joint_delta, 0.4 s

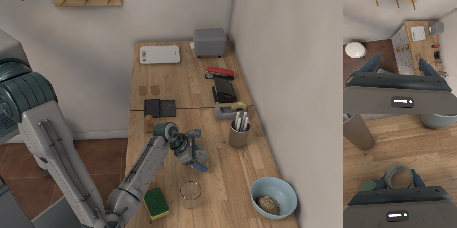R joints -8 36 115 1 -83 -118, 483 -508 37, 43 -49 -76, -76 -66 0, 59. L joints 24 105 135 98 -68 -102, 434 382 450, 55 -11 -83, 41 -83 38, 110. Torso joints 836. Camera -119 -891 957, 54 48 -69, 67 -75 0

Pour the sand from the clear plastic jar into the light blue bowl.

R500500498500501500527
